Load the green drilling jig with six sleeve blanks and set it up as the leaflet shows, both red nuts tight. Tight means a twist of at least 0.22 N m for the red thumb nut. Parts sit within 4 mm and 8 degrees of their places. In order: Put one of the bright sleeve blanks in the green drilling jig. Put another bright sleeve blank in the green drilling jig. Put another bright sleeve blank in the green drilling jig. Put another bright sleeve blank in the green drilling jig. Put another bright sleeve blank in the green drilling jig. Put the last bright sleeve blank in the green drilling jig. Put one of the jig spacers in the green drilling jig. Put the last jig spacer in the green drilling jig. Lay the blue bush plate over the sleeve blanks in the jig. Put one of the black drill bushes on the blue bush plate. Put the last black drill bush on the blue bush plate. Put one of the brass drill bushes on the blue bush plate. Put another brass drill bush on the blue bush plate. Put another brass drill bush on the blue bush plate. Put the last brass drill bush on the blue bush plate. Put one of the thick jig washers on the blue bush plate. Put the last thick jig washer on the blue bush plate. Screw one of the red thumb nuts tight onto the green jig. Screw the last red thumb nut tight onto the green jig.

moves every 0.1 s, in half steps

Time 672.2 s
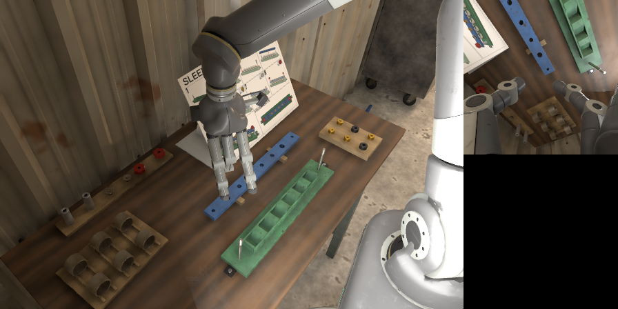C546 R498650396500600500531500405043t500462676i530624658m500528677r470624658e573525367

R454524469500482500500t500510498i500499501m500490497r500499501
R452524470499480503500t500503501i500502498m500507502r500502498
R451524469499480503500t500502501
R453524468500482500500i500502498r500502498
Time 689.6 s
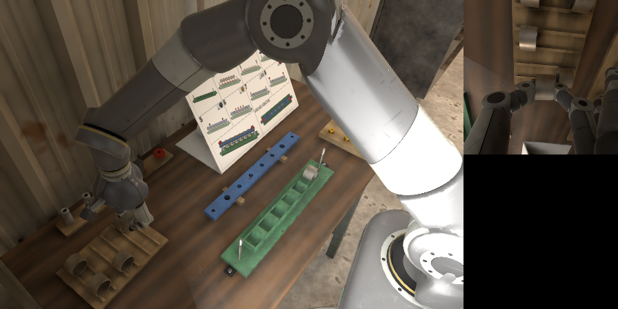C546 R450677371499600501417499555000t500491675i530608671m500508677r470606671e524543356

R597494530499502498500r500493504
R598496532499504498500r500496502
R597496533i500501500
R596496531499502498500r500498501
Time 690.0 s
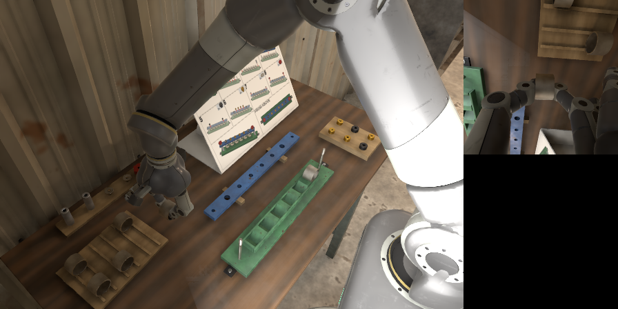C546 R471676378499600500418499557000t500491675i530607671m500508677r470599675e536535358

R596498531499504498500r500498501e554474512
R597498533e554476512
R597498533499502498500e552478506
R596498531499504498500r500499500
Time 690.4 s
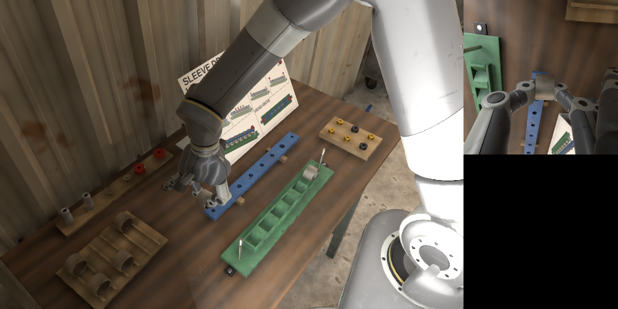C546 R493676386499600500419499558000t500491675i530607671m500508677r470598675e549529360

R596498531
R596498531499502498500r500499500
R597498533499504498500r500498501
R597498533
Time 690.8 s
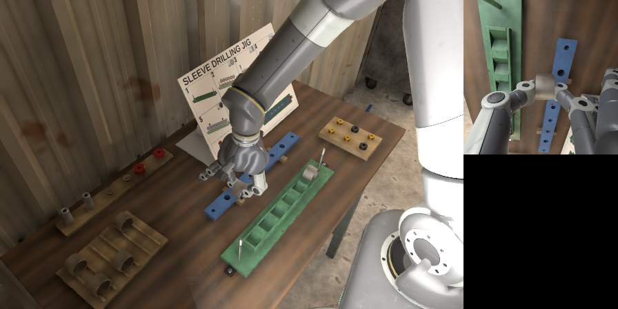C546 R514676394499600500420500560000t500491675i530607671m500508677r470596676e560525361

R596498531501504497500
R596500531
R596504531500502500500
R596506531500504500500
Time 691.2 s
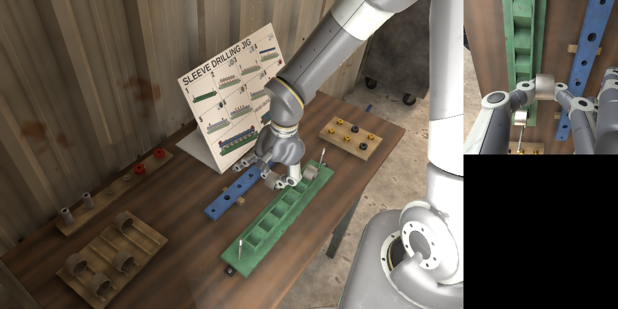C546 R536676401499600500421500562000t500491675i530607671m500508677r470595677e570523361

R590510530
R576518526499502498500
R550528517
R523530507
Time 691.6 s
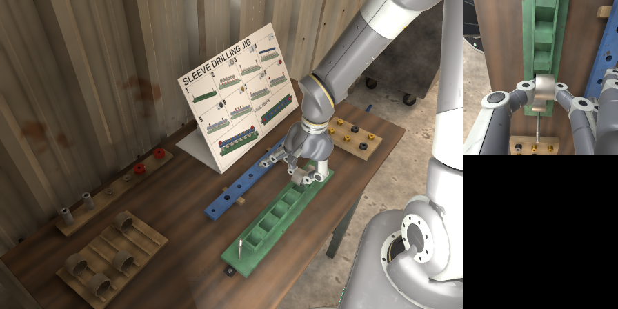C546 R552680407499600499423500563000t500491675i530607671m500508677r470595677e576525366

R505520501
hold
hold
hold
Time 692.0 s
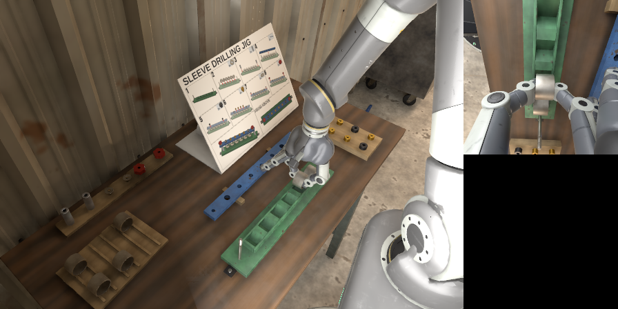C546 R553683407500600499423501563000t500491675i530607671m500508677r470595677e576526368

R502506499
R502514499
R501516497
R499514498
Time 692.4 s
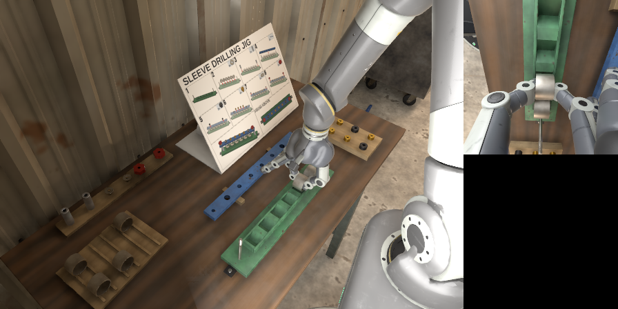C546 R553685407500600499423501563000t500491675i530607671m500508677r470595677e575527370

hold
R500502500
hold
hold
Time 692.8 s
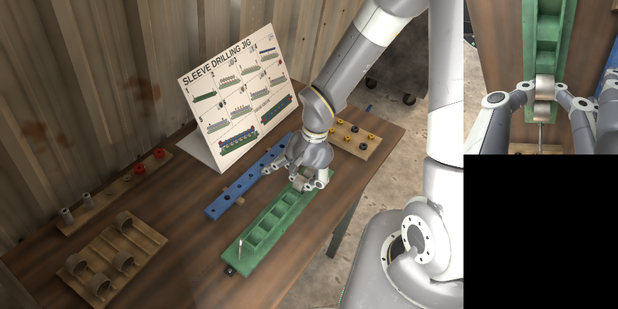C546 R553686407500600499423501563000t500491675i530607671m500508677r470595677e574528371

Rt500515493m500477488
Rt500505498m500492497
Rt500499500i500501500m500501500
Rt500498500m500502500
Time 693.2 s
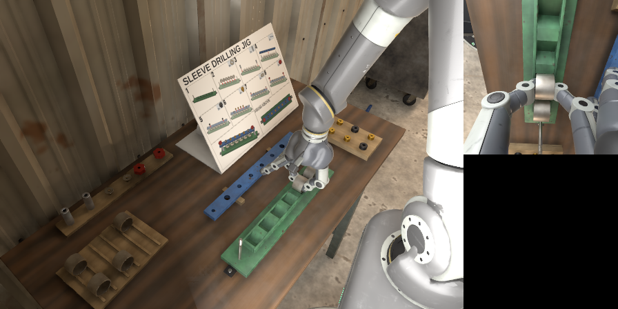C546 R553686407500600499423501563000t500490675i530607671m500509678r470595677e574528371

Rt500497500m500503500
Rt500496499i500501500m500503499
Rt500487500i500509494m500511500r500515492
Rt500480500i500512491m500519500r500522487
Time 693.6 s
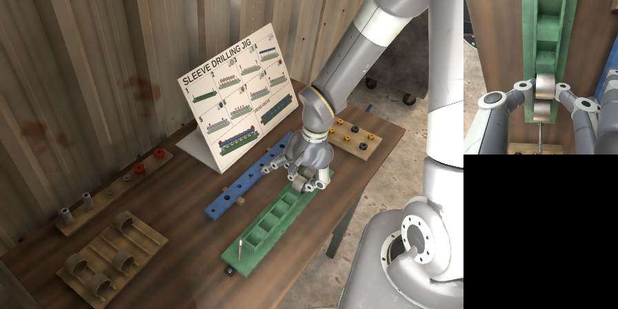C546 R553686407500600499423501563005t500486675i530609669m500514677r470597676e574528371

Rt500482501i500507495m500517501r500522486
Ri500505496r500515490
Ri500505496r500510492
Ri500505496r500507494
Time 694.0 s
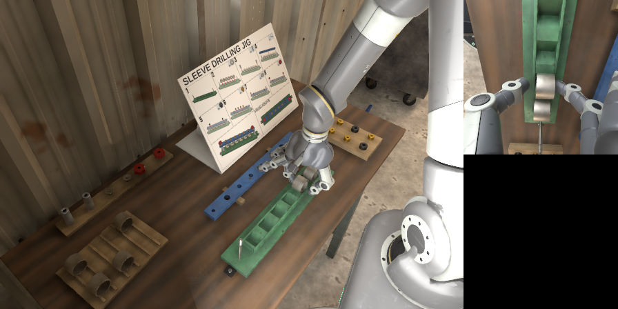C546 R553686407500600499423500563038t500469676i530616664m500530678r470620661e574528371

R500498500i500505496
R497484502t500499500i500505495
R493468504i500505495
R485458498r500501499
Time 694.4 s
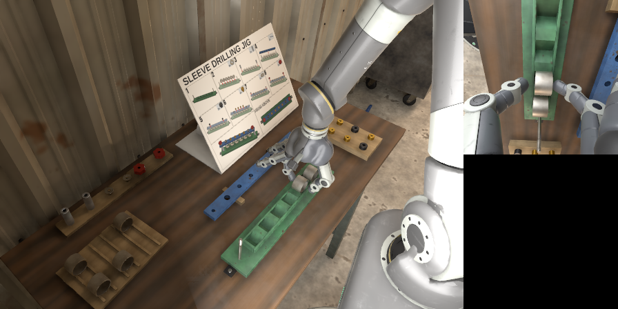C546 R552683407500600499423500563039t500468676i530620661m500530678r470624657e575526368

R472458484
R447466469
R423478457
R411488456
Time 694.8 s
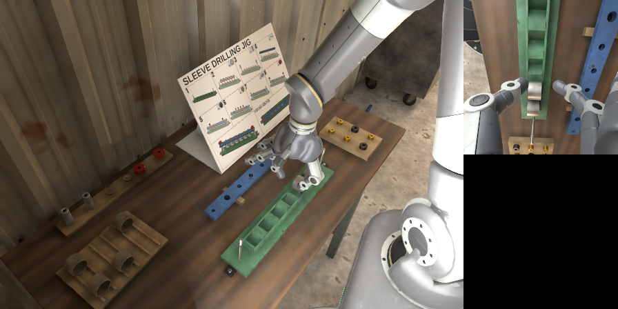C546 R541675401500600500423500563040t500467676i530620661m500530678r470625657e572522359

R408492455e469502491
R408496455498498501500
R408498455
R404498457500498500500
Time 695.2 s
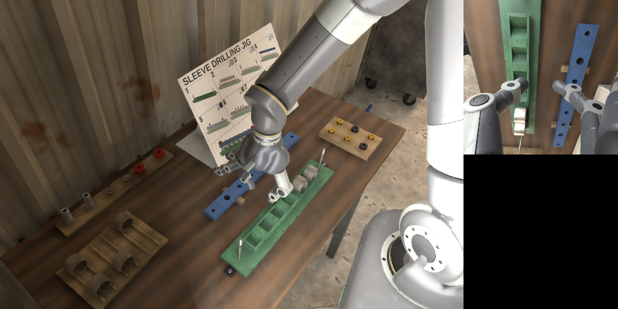C546 R521674390500600499422501563040t500467676i530620661m500530678r470625657e564523357

R406498456
R406498456501498502500
R406498456
R408500455499498503500
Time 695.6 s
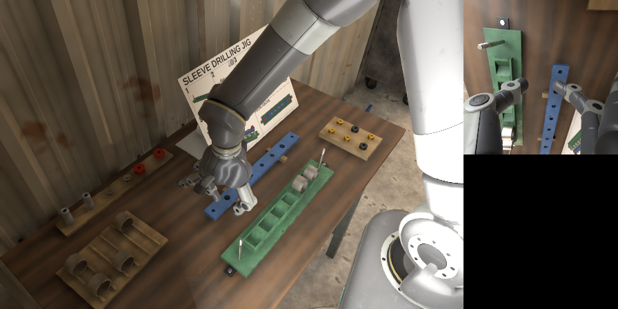C546 R502673381501600500421501562040t500467676i530620661m500530678r470625657e553525355

R406500456
R406500456500498500500
R406500456
R406500456501498502500
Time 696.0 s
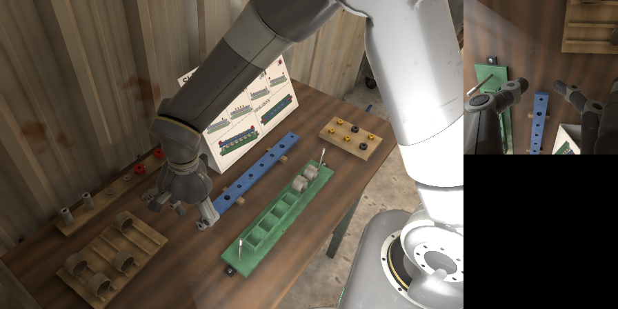C546 R479674369501600500421501561040t500467676i530620661m500530678r470625657e541530354

R406500456
R406502456501498502500
R406506456
R409510457498498501500
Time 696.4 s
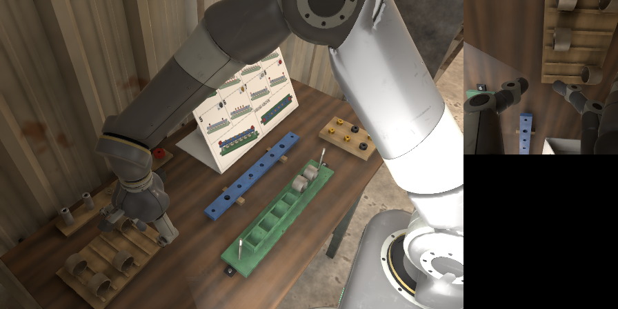C546 R457674359501600500420500560040t500467676i530620661m500530678r470625657e528537350

R416514462499496503500
R439520471
R465526481e472528500
R487518494e487516505
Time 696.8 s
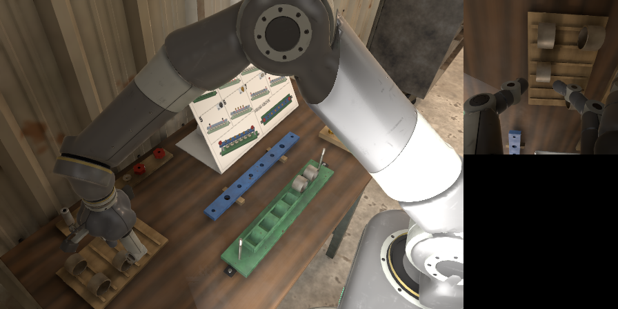C546 R444678352501600500419500559040t500467676i530620661m500530678r470625657e518545349

Re498504504
hold
R502498499500500500500
hold
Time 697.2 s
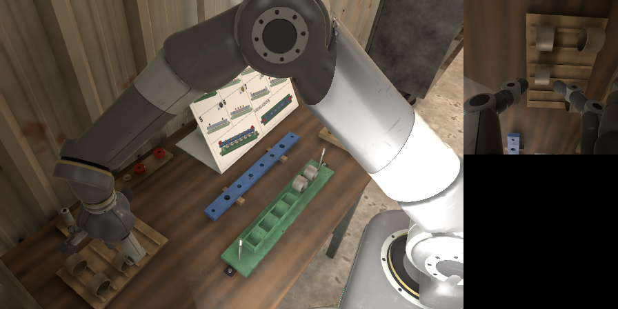C546 R443679352500600500419500559040t500467676i530620661m500530678r470625657e518546349

hold
R500514500
R500530500500502500500
R499538498
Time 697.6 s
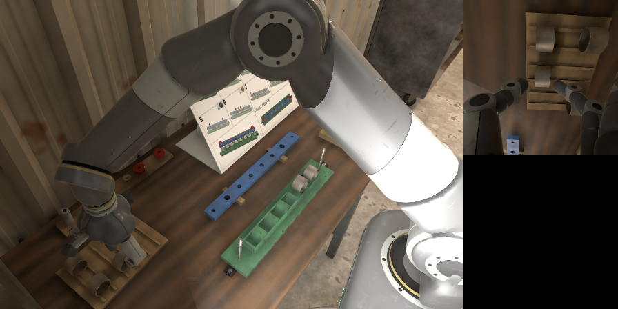C546 R443683352500600500419500559040t500467676i530620661m500530678r470625657e517547349

R499536498
R500528500
R500522500
R500512500
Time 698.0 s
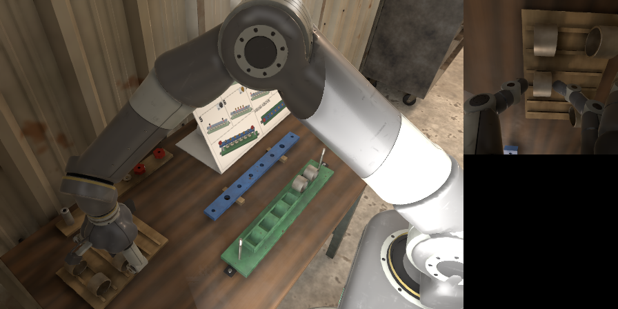C546 R443689352500600500419500559040t500467676i530620661m500530678r470625657e514551350

R500504500
hold
hold
Rt500506500m500495500
hold
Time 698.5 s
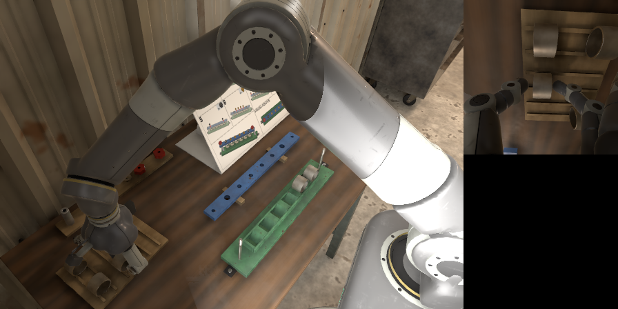C546 R443690352500600500419500559039t500468676i530620661m500530678r470625657e513551350

Rm500495500
Rt500506500m500495500
Rt500505500m500495500
Rt500505500m500495500
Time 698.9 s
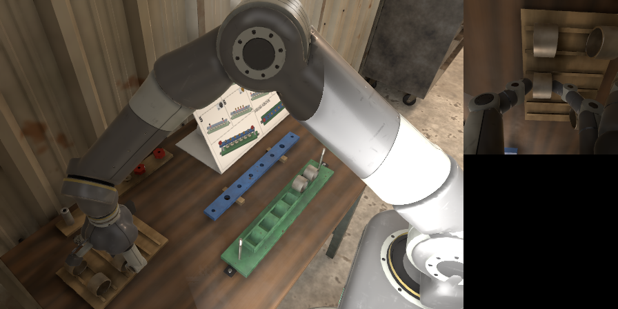C546 R443690352500600500420500559025t500475676i530620661m500523678r470625657e513551350

Rt500505500m500495500
Rt500505500m500495500
Rt500505500m500495500
Rt500505500m500495500
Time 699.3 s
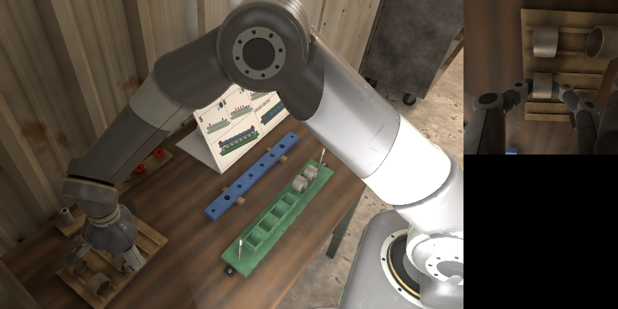C546 R443690352500600500419500559014t500480676i530620661m500518678r470625657e513551350

Rt500505500m500495500
Rt500505500m500495500
Rt500505500m500495500
Rt500505500m500495500
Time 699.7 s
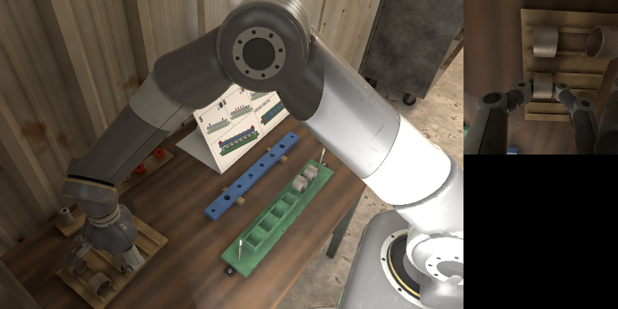C546 R443690352500600500419500559003t500485676i530620661m500512678r470625657e513551350

Rt500505500m500495500
Rt500504498i500505496m500494497r500499501
Rt500511495i500501499m500482491r500495505
Rt500518490i500497502m500472483r500493506
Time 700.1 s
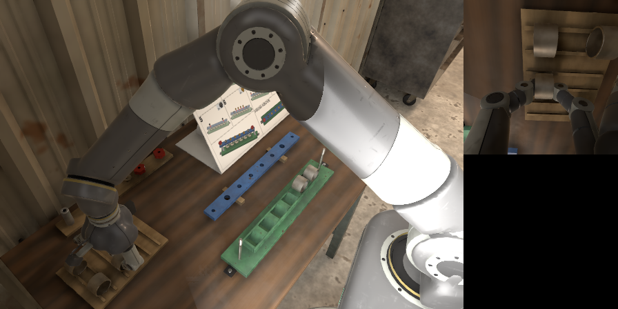C546 R443690352500600500419500559000t500489676i530621661m500508677r470624658e513551350

Rt500519490i500493506m500471483r500493506
Rt500519490i500493505m500471484r500492506
R503488501i500495503r500492506
R503470501i500496503r500492506
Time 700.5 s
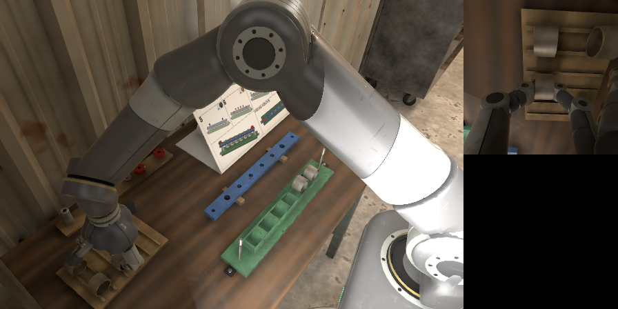C546 R443689352500600500419500559000t500490675i530611668m500507676r470615665e514551350

R517456506500496500500i500493504r500492505
R545450513500492500500i500493504r500492505
R569456522500494500500i500497502r500492505
R586468530500496500500i500496502r500492504
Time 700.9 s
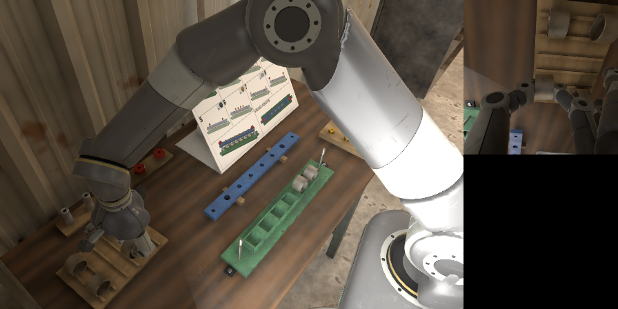C546 R452679355500600500417499556000t500490675i530604672m500507677r470605671e523541350

R592482536i500496502r500494503
R594490539499502498500i500497501
R593494542499504498500i500497501r500496502
R593496542i500496502r500496502
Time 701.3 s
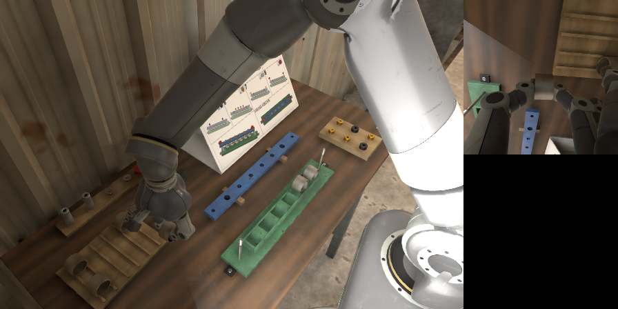C546 R473676364499600500418499557000t500490675i530601674m500507677r470599674e537532353

R594496539499502498500i500495502r500496502
R594496539499504498500i500495502r500497501
R595498541
R595498541501504497500e553482510
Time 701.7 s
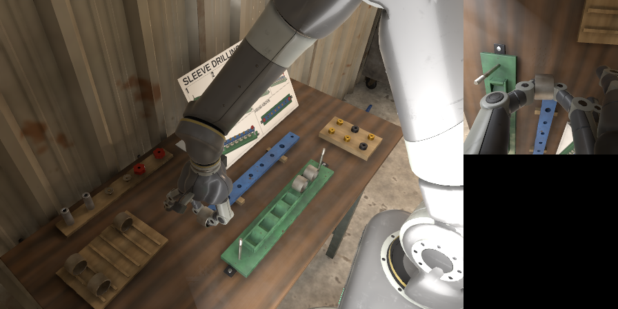C546 R494676373499600500419500558000t500490675i530595676m500507677r470595676e549527354

R595498541e552484509
R595500541500504500500
R592500541500504500500
R594500539499504498500
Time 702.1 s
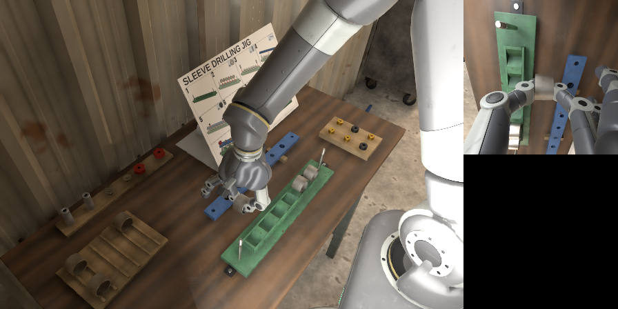C546 R515676383499600500420499561000t500490675i530595676m500507677r470594676e561523356

R595500541499504498500
R594502539499504498500
R589508540501504497500
R583514537
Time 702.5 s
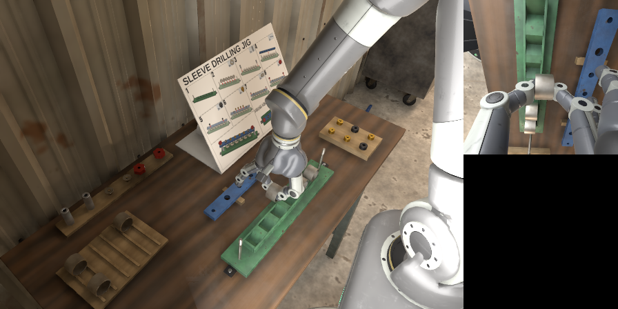C546 R535677393500600500422500563000t500490675i530595676m500507677r470594676e570522358

R564520529500502500500
R537528515500502500500
R515526505
hold
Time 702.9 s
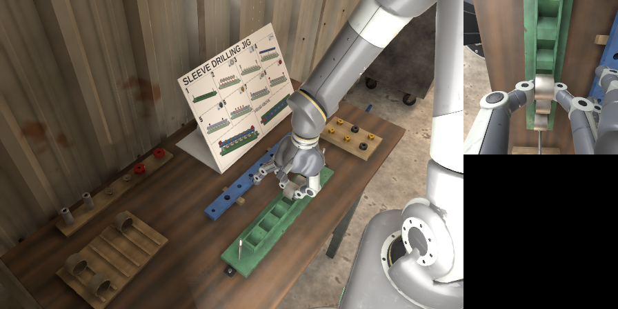C546 R545682397500600499423500564000t500490675i530595676m500507677r470594676e572524364

R500500500
hold
R500500500
R498504501
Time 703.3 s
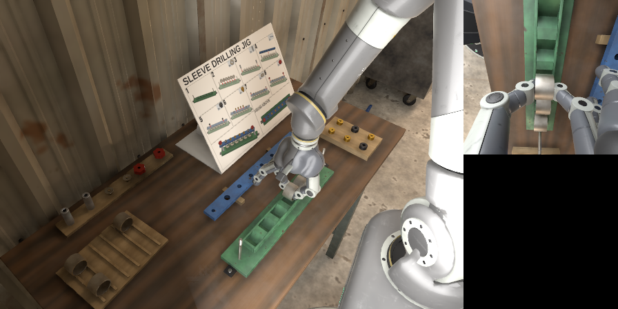C546 R545682397500600499423500564000t500490675i530595676m500507677r470594676e572524364

R500512500
R500516500
R499516498
R499510498
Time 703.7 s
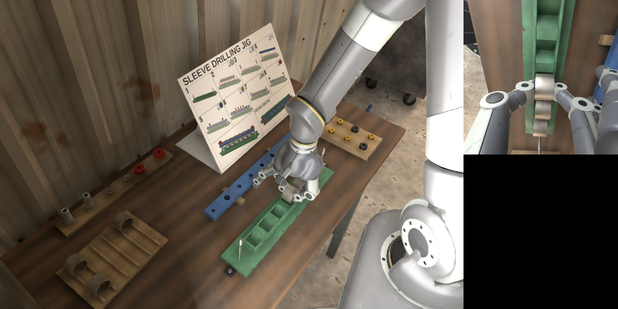C546 R545685397500600499423500564000t500490675i530595676m500507677r470594676e570526366

hold
R500500500
hold
hold
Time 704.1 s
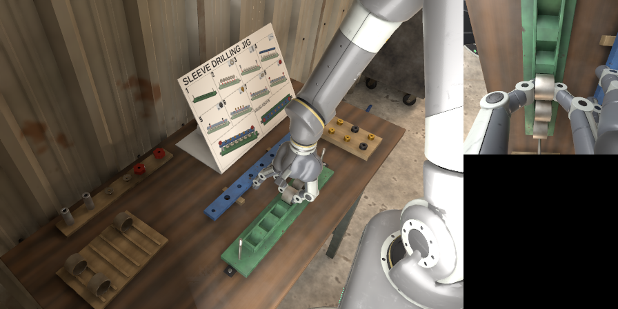C546 R545686397500600500423500564000t500490675i530595676m500507677r470594676e569526367

Rt500510496m500485493
Rt500499500m500499500
Rt500498500m500501500
Rt500497500m500502500
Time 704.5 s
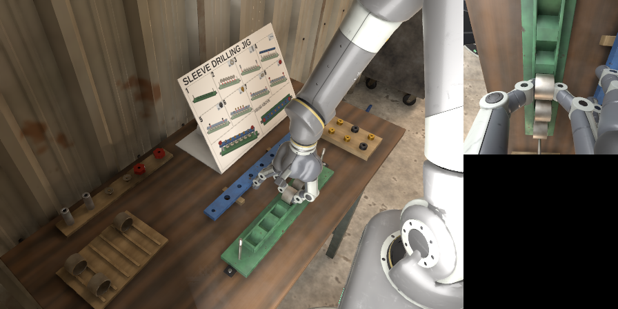C546 R545686397500600500423500564000t500488675i530595676m500509677r470594676e569526367

Rt500497499m500503499
Rt500493500i500509496m500508500r500509496
Rt500483500i500517491m500519500r500519490
Rt500482501i500517491m500520501r500520488
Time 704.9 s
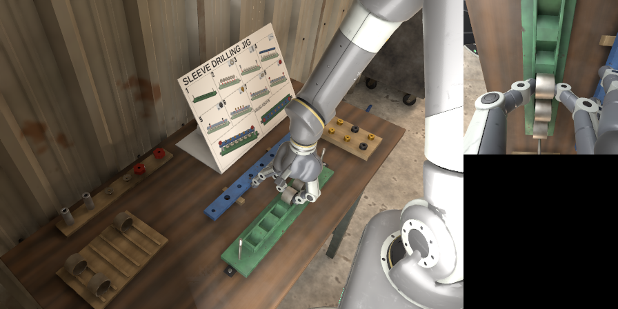C546 R545686397500600500423500564006t500484675i530599675m500513677r470598675e570526367

Ri500516489m500514501r500516489
Ri500514490r500513490
Ri500511491r500510492
Ri500508493r500507494
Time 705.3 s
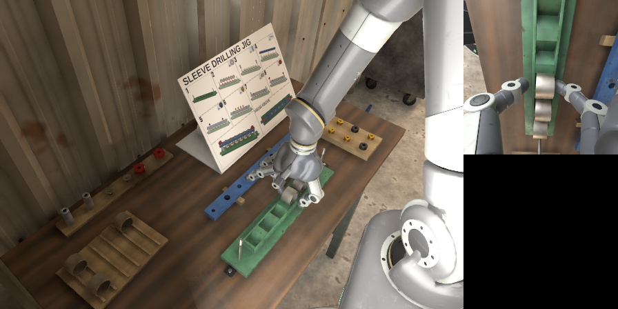C546 R545686397500600500423500564038t500468676i530620661m500530678r470621660e570526367

R498492501t500499500
R498474504
R491462501r500501499
R479456492
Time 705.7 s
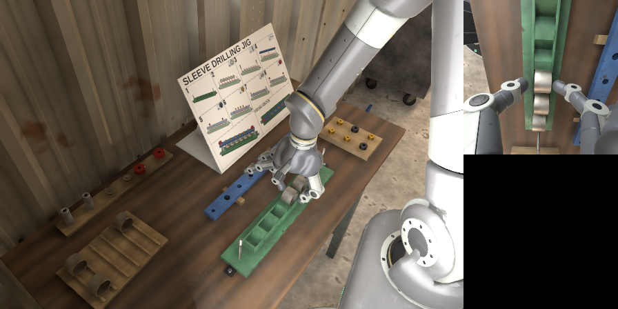C546 R544681397500600500423500564039t500467676i530624657m500530678r470624657e572524363

R455460480
R426472470
R408484464
R402490465
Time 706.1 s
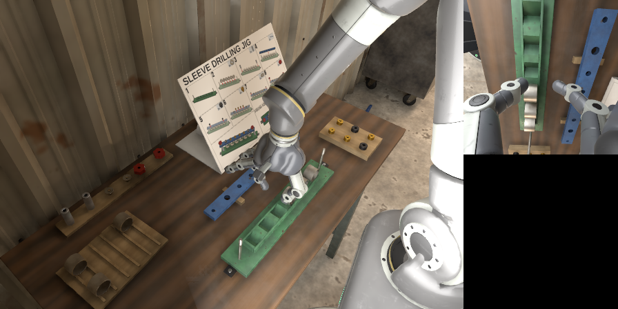C546 R529674391500600500423500564039t500467676i530624657m500530678r470624657e567521355

R402494465498498501500
R401498466
R401500466500498500500
R401500466e456516508
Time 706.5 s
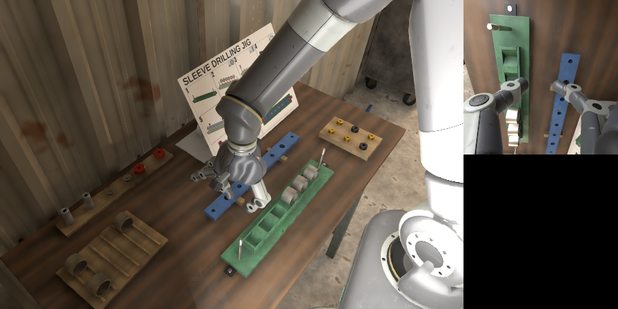C546 R507674383501600499422501563039t500467676i530624657m500530678r470624657e557524355

R401498466501498502500
R401500466
R400500465499498503500
R401500466
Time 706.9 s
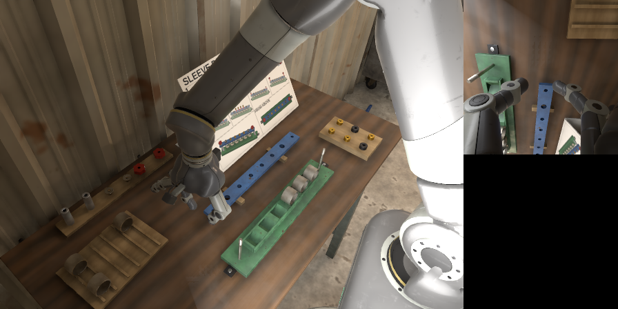C546 R488674375501600500422501562039t500467676i530624657m500530678r470624657e545529356

R403500467501498502500
R402500465501498502500
R400500465
R401500466501498502500
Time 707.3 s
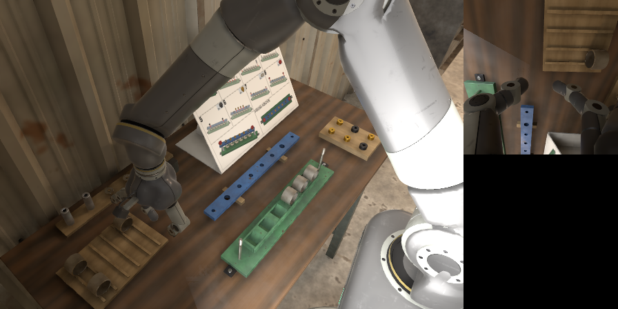C546 R463674366500600500421501561039t500467676i530624657m500530678r470624657e532536354

R401500466501496502500
R401500466
R401502466
R401504466
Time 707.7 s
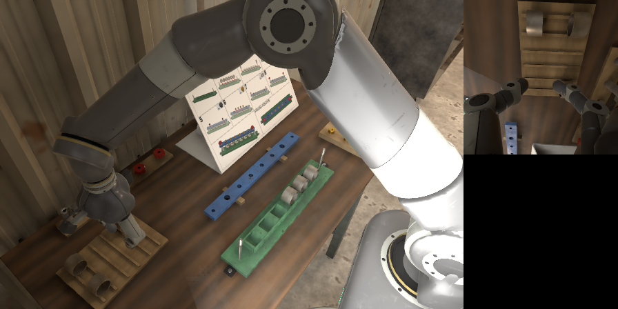C546 R440674358501600500420500560039t500467676i530624657m500530678r470624657e519546351

R403508467501498502500
R406510468
R421518473499498503500
R448526482
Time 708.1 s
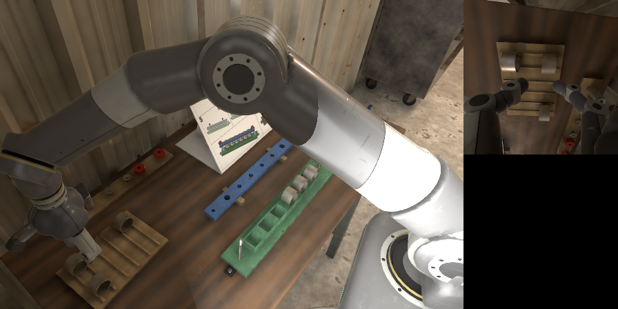C546 R420676351501600500419501559039t500467676i530624657m500530678r470624657e506560347

R475524494
R492510498
hold
R502498499
